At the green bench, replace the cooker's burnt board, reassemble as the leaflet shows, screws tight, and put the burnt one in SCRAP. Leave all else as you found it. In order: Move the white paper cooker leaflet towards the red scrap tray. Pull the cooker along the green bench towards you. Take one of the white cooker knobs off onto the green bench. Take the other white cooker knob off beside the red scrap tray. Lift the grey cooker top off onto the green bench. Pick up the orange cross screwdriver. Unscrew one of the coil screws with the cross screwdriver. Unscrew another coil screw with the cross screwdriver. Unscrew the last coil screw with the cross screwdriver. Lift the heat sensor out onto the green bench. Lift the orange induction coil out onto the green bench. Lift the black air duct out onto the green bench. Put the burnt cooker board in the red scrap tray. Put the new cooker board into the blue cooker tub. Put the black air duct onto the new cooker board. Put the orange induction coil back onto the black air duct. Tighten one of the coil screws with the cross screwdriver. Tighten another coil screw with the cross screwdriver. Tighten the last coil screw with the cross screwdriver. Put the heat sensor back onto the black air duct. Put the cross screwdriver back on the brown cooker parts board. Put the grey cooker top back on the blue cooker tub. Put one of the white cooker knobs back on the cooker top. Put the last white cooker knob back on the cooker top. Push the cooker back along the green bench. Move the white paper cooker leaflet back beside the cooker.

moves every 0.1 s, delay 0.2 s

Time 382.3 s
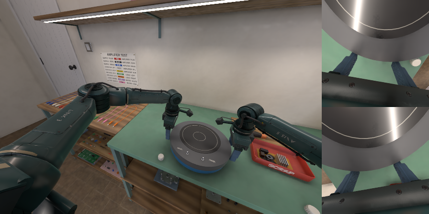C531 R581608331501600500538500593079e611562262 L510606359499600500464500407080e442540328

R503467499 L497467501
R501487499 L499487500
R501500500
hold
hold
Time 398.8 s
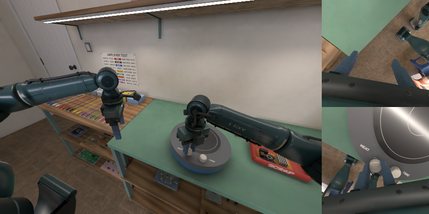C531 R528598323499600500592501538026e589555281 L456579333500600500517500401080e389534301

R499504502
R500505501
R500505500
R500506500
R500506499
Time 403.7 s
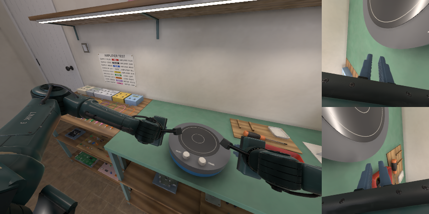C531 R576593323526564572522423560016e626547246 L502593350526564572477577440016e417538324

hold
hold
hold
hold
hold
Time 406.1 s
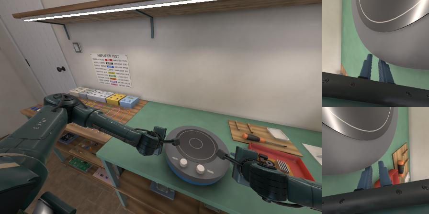C531 R577606323526564572522423560016e625554245 L502607350526564572478577440016e418547323

R494500502 L507500497
R491500503 L507500497
R490500504 L509500496
R488501504 L511500495
R488501505
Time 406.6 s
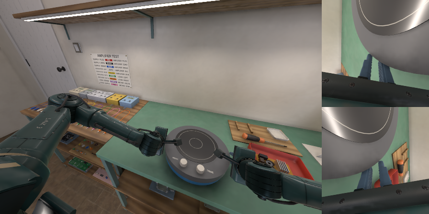C531 R576606323529564571522424561016e623555247 L503607350524564573479577440016e421547324

hold
hold
R488501506 L512500497
R489501509 L513500499
R491501514 L515500504
R493501521 L518501511
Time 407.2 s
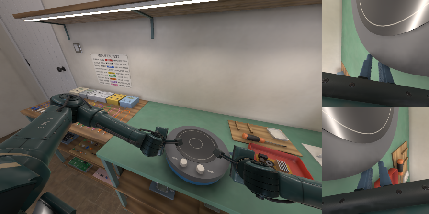C531 R576606324530564570522424561016e623555248 L503607350523564573479577439016e421547325

R496501528 L521501517
R498502533 L523501522
R500502538 L525501527
R501502542 L526501531
R502503546 L528501534
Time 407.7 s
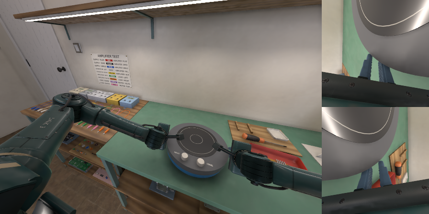C531 R580606333530565570522424561016e622554252 L507607360522564573479577439016e424547326

R504503549 L530502537
R504504551 L531502539
R504504552 L532502539
R503504553 L532502540
R503505552 L533502539
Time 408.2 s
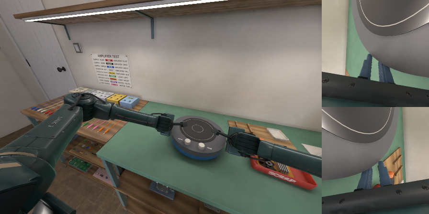C531 R587606355530564571522424560016e616555260 L514607382523564573479577439016e434548328

R502504551501496502500 L532502537
R501504548 L532503534
R499504546 L531503531
R496505541 L530503526
R493505536 L529503521
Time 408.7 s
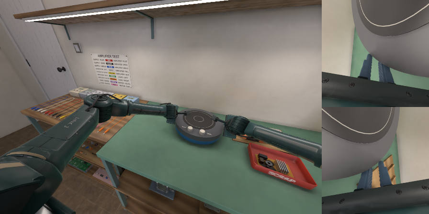C531 R596605377530565570522424561016e605555271 L522607404523564573479577439016e449551329

R491505531 L528503516
R489505525501497503500 L527503510
R486505519 L524503504
R483505515 L523503499
hold
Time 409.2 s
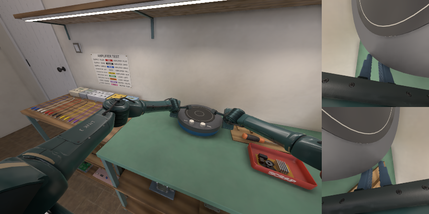C531 R600605389530565570522424561016e596556277 L527607416523564573479577439016e460553328

hold
hold
R486505507 L515502494
R491504505 L510502496
R497503502 L504501498
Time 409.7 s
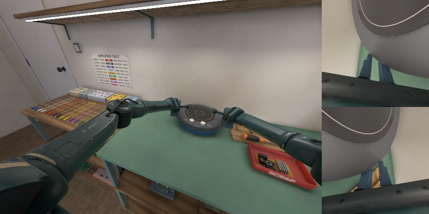C531 R600605390530565570522424561016e594557279 L527607417523564573479577439016e462554327

R502498500 L499497500
R504483500 L497482501
R505466500 L496465502
R503456499 L498456501
R501459499 L499460500
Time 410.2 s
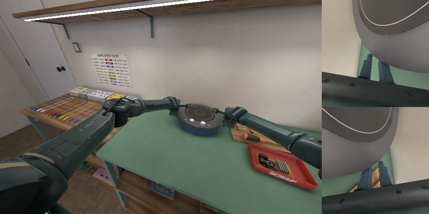C531 R601601390526564572522424561016e597553276 L526602417526564572478577440016e457550328

R501475500 L499475500
hold
R501500501
hold
R500499495500501500500 L497500497499499501500
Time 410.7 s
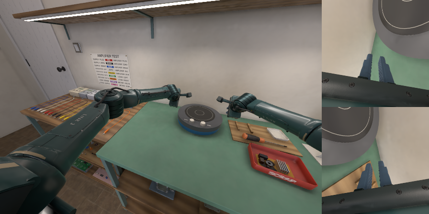C531 R602588389526565572522424561016e599548276 L526589417527564572478577440016e455545328

R500498471496506504500 L481498479493496501500
R502496445491512509500 L463496460487493501500e454479501
R502493429488515512500 L452493448484491501500
R501493425487516513500 L450494444483490502500
R501496424487517513500 L450495443482490503500
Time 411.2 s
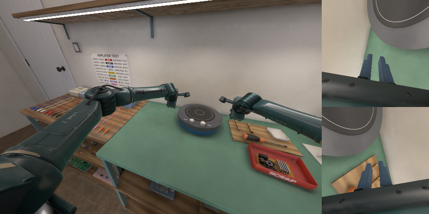C531 R602587375528572563535431563016e611544266 L516588406521572566482569430016e440539328

R500495425487516512500 L451495444482490503500e454488487
R500495424487516512500 L451494443481490502500e455488484
R500494423486517513500 L450494442481490502500e457491482
R499494424486517513500e518492460 L451494443482490502500e458496480
R499494424486517513500 L450493442482490502500e458498477
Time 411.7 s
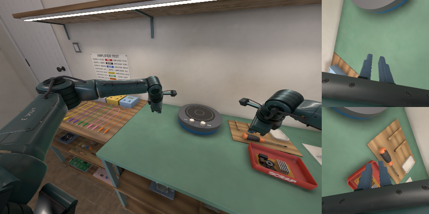C531 R602584336524589538566456561016e624541246 L491584376510590543494543410016e415533321

R499494423486517513500 L450492442481490503500e460498475
R498494424486516513500 L451493442481490503500
R498493424486516513500 L452493442481490503500
R498493428487516512500 L454492444482491502500
R498495452491511508500 L469495463488494501500
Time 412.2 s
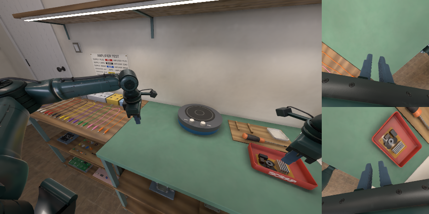C531 R602581296509599511588487545016e632539222 L466581346502599514510513401016e395534307

R499498480 L488498485
L498500498498499501500
hold
L500500500
R499497500 L500497500e500496500
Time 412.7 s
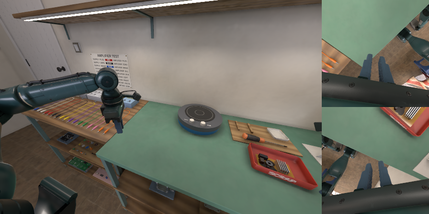C531 R601579280501600501594499534016e632540213 L456579333500600500517500401016e389536301

R500492500e500490500 L500492500e500490500
R500486500e500483500 L500485500e500484500
R500480500e500478500 L500480500e500479500
R500475500e500476501 L500475500e500475500
R500470500e500475501 L500471500e501474500
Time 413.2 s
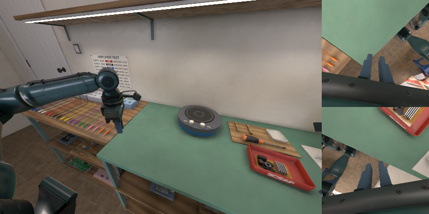C531 R601579280501600500594499534016e632540213 L456580333500600500517500401016e389536301

R500473500e500477501 L500474500e501477500
R500478500e500480501 L500478500e500480500
R500481500e500480500 L500481500e500481500
R500481500e500480500 L500481500e500481500
R500482500e500481500 L500482500e500481500
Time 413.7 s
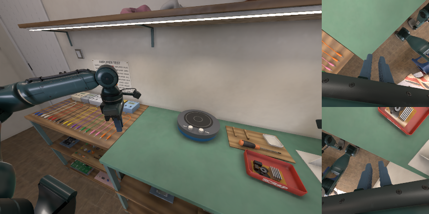C531 R601577280500600500594499534016e632538213 L456577333500600500517500401016e389533301

R500481500e500481500 L500481500e500480500
R500481500e500480500 L500481500e500480500
R500479500e500479500 L500479500e500479500
R500479500e500479500 L500479500e500479500
R500479500e500479500 L500479500e500479500
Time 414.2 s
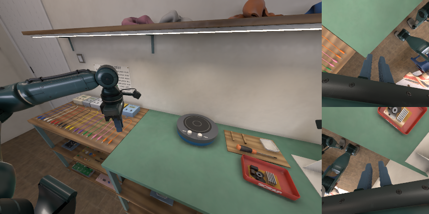C531 R601578280500600500594499534016e632538214 L456578333500600500517500401016e389534301

R500480500e500479500 L500480500e500480500
R500480500e500480500 L500481500e500480500
R500484500e500481500 L500484500e499481500
R500490500e500485499 L500489500e499485500
hold
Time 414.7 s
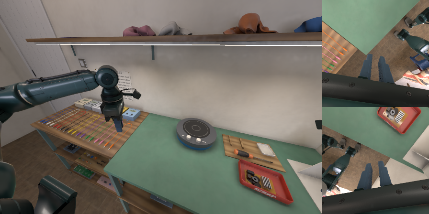C531 R601577280501600500594499534016e632538213 L456578333500600500517500401016e389534301

hold
hold
hold
hold
B499499502
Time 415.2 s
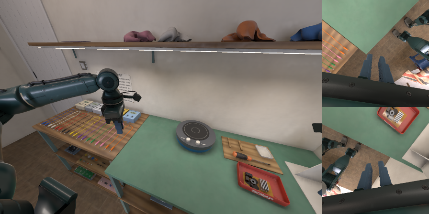C531 R601580280501600500594499534016e632540213 L456580333500600500517500402016e389536301

B499493513
B498485529
B497479542
B497478542
B498483532
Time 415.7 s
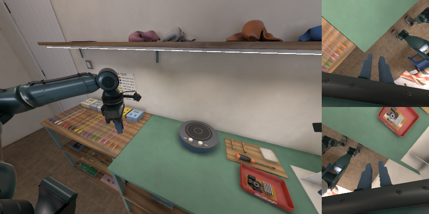C531 R601580280501600500594499534016e632540213 L456580333500600500517500402016e389536301

hold
hold
R499499501
hold
hold
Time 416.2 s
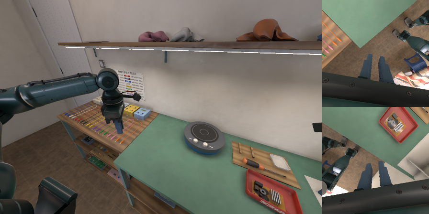C531 R601580280501600500594499534016e633540213 L456580333500600500517500401016e389536301

hold
hold
R504500500500501499524
R526503501500507495500
R551507502499514491500
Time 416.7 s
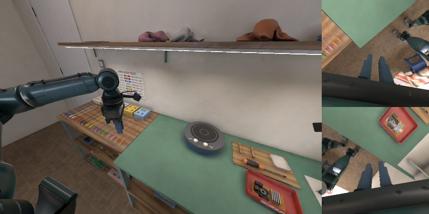C531 R602580280501600500594499534019e632540213 L456580333500600500517500401016e389536301

R564509502499518488500
R566508502499519487500
R566507502499519487500
R566508501499519487500
R566508501499519487500
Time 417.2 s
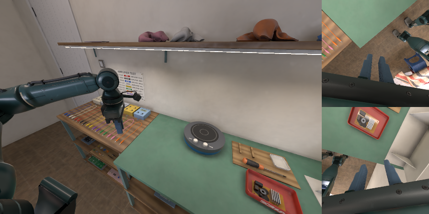C531 R632583282519598496598481505040e633542211 L456580333500600500517500401016e389536301

R565508502499518487500e500500512
R565508502499518486500e499497515
R565507501500519486500e500499520
R565506501500518487500e499502526
R560507501499517488500
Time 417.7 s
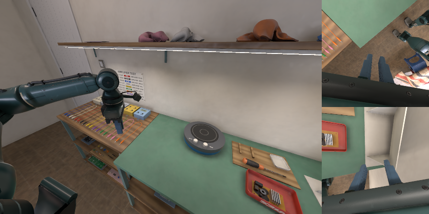C531 R666587282537591484588460473040e632542217 L456580333500600500517500402016e389536301

R539505501499511491500
hold
hold
R500499500
R501501500
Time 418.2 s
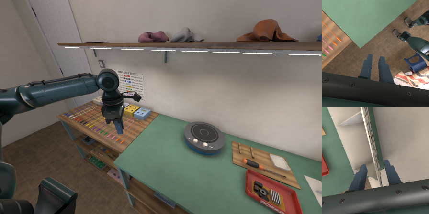C531 R683590283544587476577450460040e631544225 L456580333500600500517500401016e389536301

R500506498500501500500
R499512495500503500500
R504518494
R509522493
R512524493
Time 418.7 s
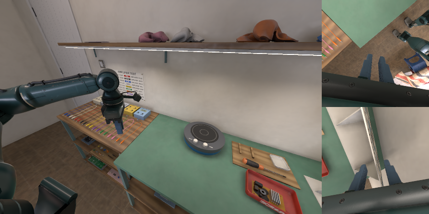C531 R683593281544586476576450458040e631544225 L456580333500600500517500402016e389536301

R511522493
R507514496
R502505499501500500460
R500500501
R500499500500500500500
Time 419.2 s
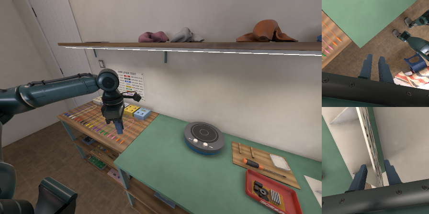C531 R688603278544586475576450458040e631548224 L456580333500600500517500401016e389536301

hold
hold
hold
hold
hold
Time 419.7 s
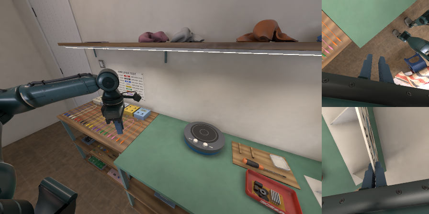C531 R688603279544587476576450458003e631548224 L456580333500600500517500401016e389536301

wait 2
R500498500
R500486500
R500471500
R500463501
R500462501
R500463501
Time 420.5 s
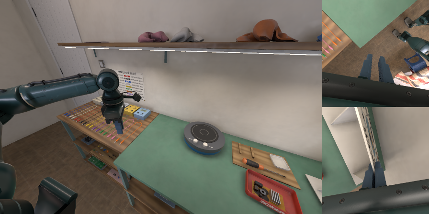C531 R687595278543587476576451458003e631545224 L456580333500600500517500402016e389536301

R500465501
R500478500
R500491500
hold
R500500500500500499500
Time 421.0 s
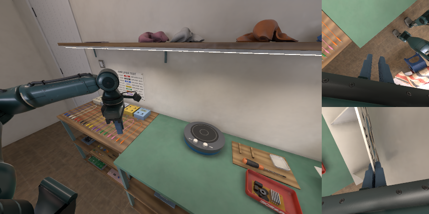C531 R687580279543587476576451458003e631541225 L456580333500600500517500401016e389536301

hold
R500499500
R498499501499502499500
R484498504499510499500
R470498508500518499500
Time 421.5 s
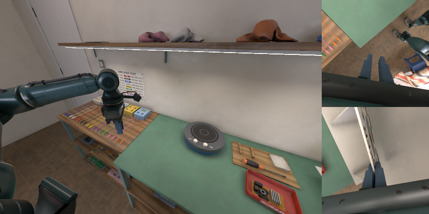C531 R687580279543587475575450457003e631541225 L456580333500600500517500401016e389536301

R462498510500522499500
R462498510500524499500e495497520
R461498510500524499500e495498521
R462498511500523499500e494491519
R460499511500523499500e493482518
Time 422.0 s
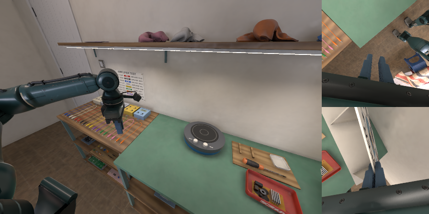C531 R669579283530587460553450432003e629540234 L456580333500600500517500402016e389536301

R461498510500524499500e491475516
R461498510500524499500e490477515
R462498511500524499500e490481516
R461498512499523499500e490486516
R461498512499523499500e491489514
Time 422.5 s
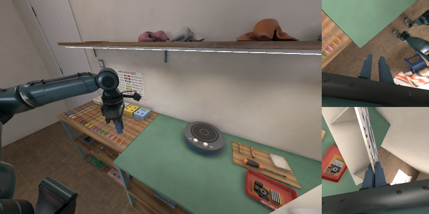C531 R649579289510587451519450415003e625530243 L456580333500600500517500402016e389536301

R460498512499524499500e492492511
R461498512500524499500e494495509
R461498513500523499500e496499507
R461499513500523499500e497499505
R460499513499524499500
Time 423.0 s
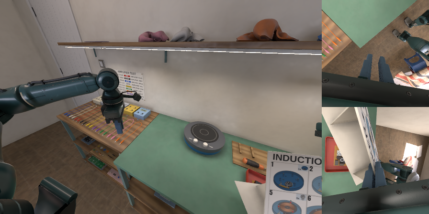C531 R630578294491587451484450415003e621527247 L456580333500600500517500401016e389536301

R461498513499524499500
R461498514500523500500
R462498514500523500500
R461499514500524500500
R462498514500524500500
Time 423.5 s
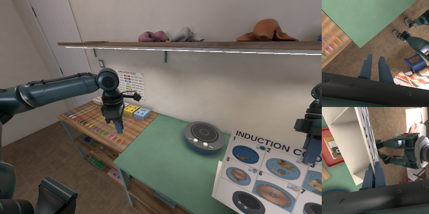C531 R607578302470587461446450432003e621527249 L456580333500600500517500401016e389536301

R462498514500524500500
R465498513500522500500
R477498509500514500500
R491498503
hold
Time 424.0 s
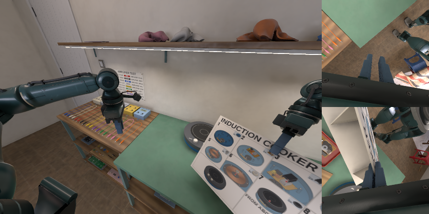C531 R590577308457587475425450457003e621526248 L456580333500600500517500401016e389536301

R501500500499500501500
hold
hold
hold
B500501507
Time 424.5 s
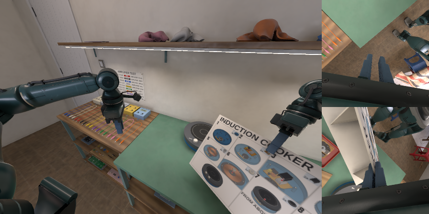C531 R589577309457587475425450458003e621526248 L456580333500600500517500401016e389536301

B501503520
B502505536
B503506550
B503508561
R499499500500500501500 B503509569
